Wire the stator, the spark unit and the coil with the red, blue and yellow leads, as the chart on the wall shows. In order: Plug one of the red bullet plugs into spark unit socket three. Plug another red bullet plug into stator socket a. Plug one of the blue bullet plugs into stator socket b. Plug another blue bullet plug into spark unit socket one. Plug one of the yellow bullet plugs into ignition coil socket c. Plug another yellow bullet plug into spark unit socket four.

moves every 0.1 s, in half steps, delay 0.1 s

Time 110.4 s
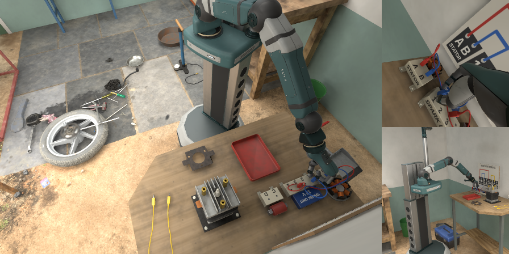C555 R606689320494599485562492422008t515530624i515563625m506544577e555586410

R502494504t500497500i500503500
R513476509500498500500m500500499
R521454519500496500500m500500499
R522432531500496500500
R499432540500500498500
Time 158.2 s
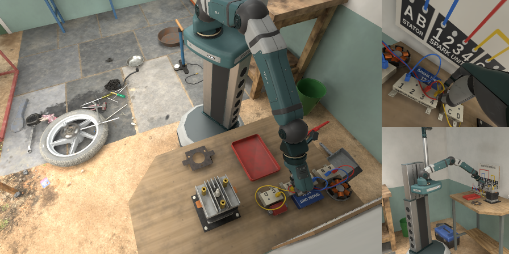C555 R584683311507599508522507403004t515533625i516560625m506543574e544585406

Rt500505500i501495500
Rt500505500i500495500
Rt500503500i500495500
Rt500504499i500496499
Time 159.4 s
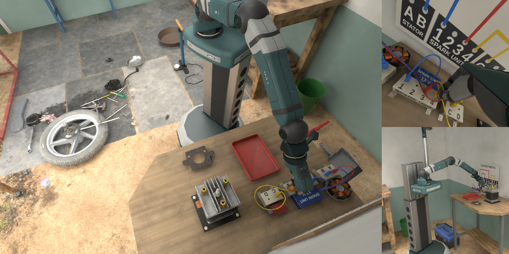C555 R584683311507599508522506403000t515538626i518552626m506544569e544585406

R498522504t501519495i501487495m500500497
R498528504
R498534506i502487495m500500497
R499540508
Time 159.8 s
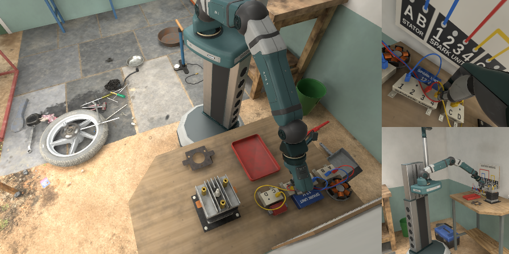C555 R584684311507599507522506403000t512536626i517549625m506544566e544586405

R499546508
Rt504521494m500501499
hold
hold
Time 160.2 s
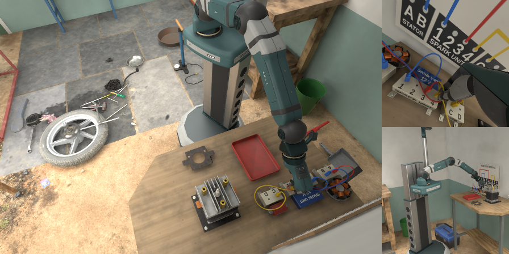C555 R584684311508599507522505403000t512536626i517549625m506544563e544587405

R497550508
R497554508
R499558508
R499562510
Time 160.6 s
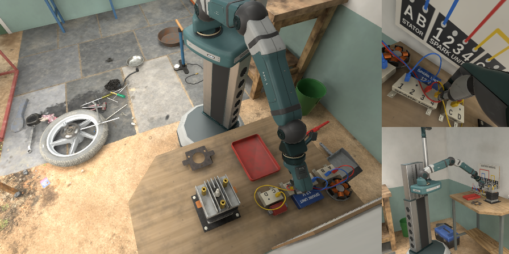C555 R584684311508599507522505403000t511536626i517549625m506545563e544587405

hold
R497552512
hold
hold
R499522508
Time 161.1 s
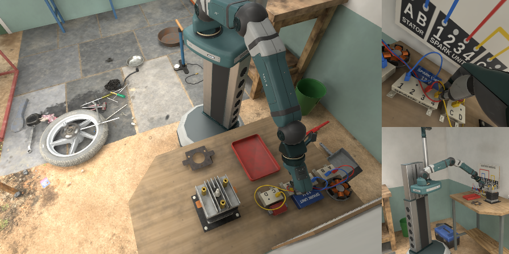C555 R584685310508599506522505403000t510538626i517551625m506545563e544588405

R500498504
R502490502
R502488502
hold
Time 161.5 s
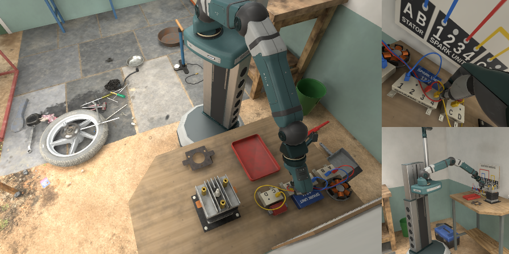C555 R584685310507599509522507403000t510544624i517550625m506545563e544586405

Rt506508497i502490496
R500498504t506506498i501493497m500500502
Rm500499503
Rm500499503
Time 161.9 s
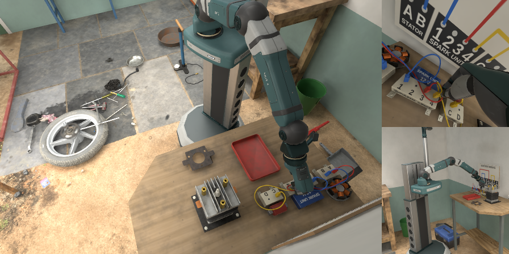C555 R584684310507599508522507403000t509546624i517549625m506545563e544586406

Rm500499503
Rm500500502
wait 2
Rt507504499i501496498m500500501
R500500504t507496501i499506501m500499503
Rt507488501i498512501m500500506
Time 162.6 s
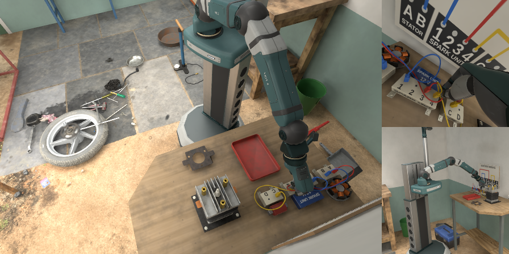C555 R584684310507599508522507403000t508545624i517549625m506544567e544586406

R500498504t507487500i498514501m500500506
Rt505488500i498516500
Ri499507499
Rt500497500
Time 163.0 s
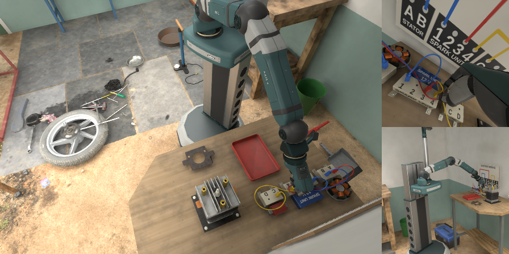C555 R584683311507599508522507403005t515533624i515561626m506544574e544586406

Ri500499500
Rt500497500i500503500
R490492499t500485500i500515500
R476480496500502500500t500479500i500521500
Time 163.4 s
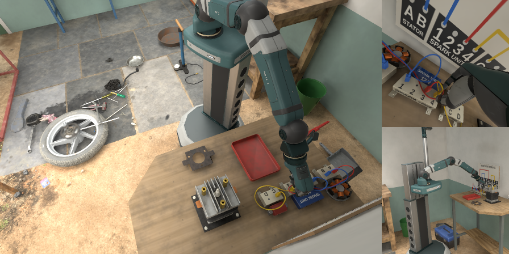C555 R584683311507599508522507403009t515530624i515564625m506544574e544586406

R464462496500506500500t500482500i500518500
R458446501500506500500
R458444527504504502500
R460452561508502503500
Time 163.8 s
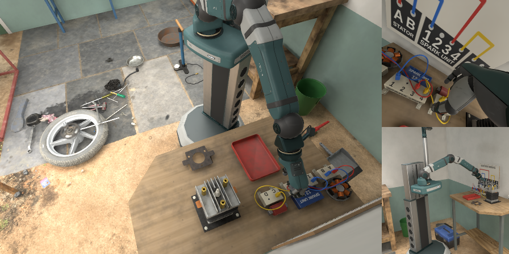C555 R576674311507599508519507402040t515509624i515585625m506544574e540579407

R463460581512500505500
R467466586512498505500
R473472580512496505500
R476476570512496505500
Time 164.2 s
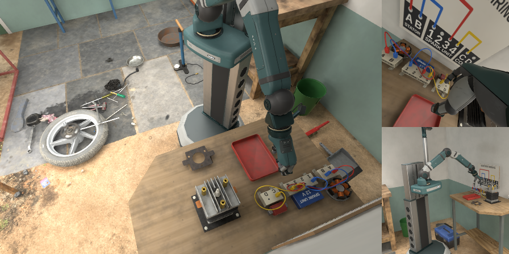C555 R568666328504599515519515403041t515508624i515585625m506544574e536562416

R483482553510498503500
R488488537508500503500
R493494520
R497498508
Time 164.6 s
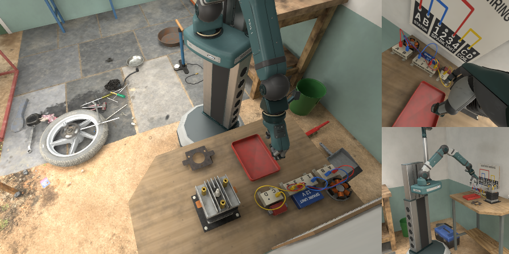C555 R565662339501598521519521404041t515508624i515585625m506544574e534554423

hold
hold
hold
hold
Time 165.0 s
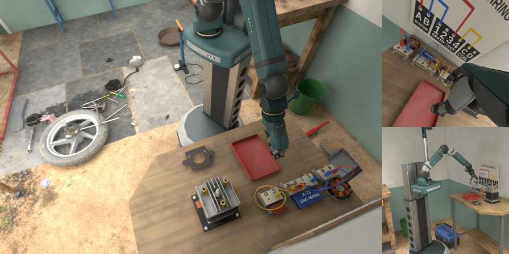C555 R564662339501598522519521404041t515508624i515585625m506544574e534553423

hold
hold
hold
hold
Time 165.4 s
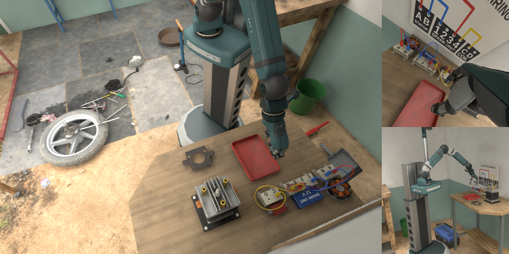C555 R564662339501598522519522404041t515508624i515585625m506544574e534553423

done
